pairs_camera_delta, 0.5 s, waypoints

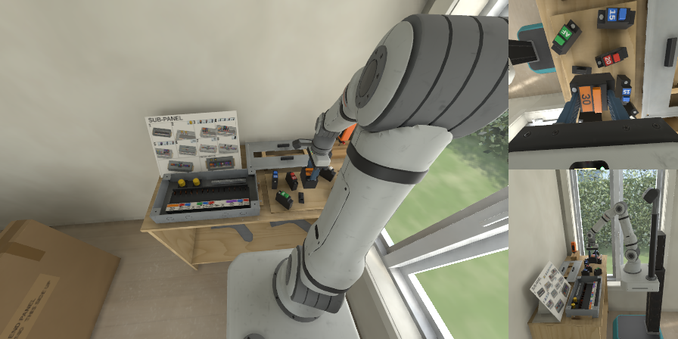R 234 10 694, 1 66 75, -3 -75 66, 46. Base. Head -5 49. Camera 694, 0 -66 -75

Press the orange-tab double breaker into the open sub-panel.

position x=-206 y=+5 z=-14 rotation rx=-0.1 ry=-0.7 rz=-0.8 grip=-13 | base forward=+0 left=+0 turn_left=+0.0
